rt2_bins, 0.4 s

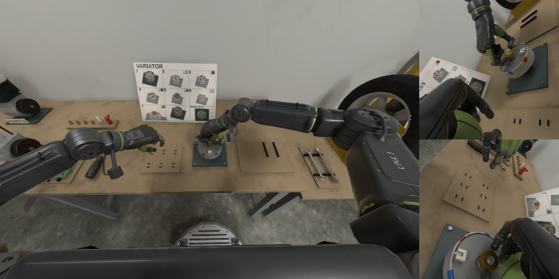R 466 -8 862, 0 0 -100, 25 97 0, 21, tips 16 22 106, 17 72 107, 6 43 74, -10 40 66, -21 39 59. L 416 197 909, 30 -8 -95, -54 80 -24, 8, tips 15 -31 124, 15 -63 125, 6 -44 74, -10 -40 66, -21 -39 60. Base. Head -1 51. Camera 98 0 1352, 62 -1 -78, -2 -100 0

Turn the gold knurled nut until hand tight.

0 128 128 128 128 128 128 220 129 133 128 130 123 128 128 128 128 128 128 128 128 128 128 128 128 128 128 128 128 234 128 128 128 128 128 128 128 128 128 128 128 128 128 128 128 128 128 128 128 128
